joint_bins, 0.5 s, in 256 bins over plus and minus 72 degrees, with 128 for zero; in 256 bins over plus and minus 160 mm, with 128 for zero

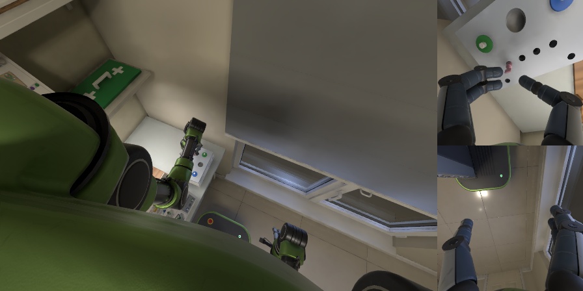R joints -1 -38 112 0 -108 0, 153 -220 119, 11 0 -99, 99 0 11, 126, tips 0 -75 146, 12 74 147, -12 74 147. L joints 14 3 82 -27 -109 -49, 423 354 131, 8 -1 -100, -85 51 -7, 24, tips 0 22 130, 12 -19 131, -12 -19 130. Torso joints 833. Base. Head 25 62. Camera 90 28 1040, 43 20 -88, 42 -91 0

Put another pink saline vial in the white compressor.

128 128 128 128 128 128 255 128 128 128 128 128 128 128 128 128 152 122 135 113 143 87 46 128 128 128 128 128 128 128 128 128 128 128 128 128 128 128
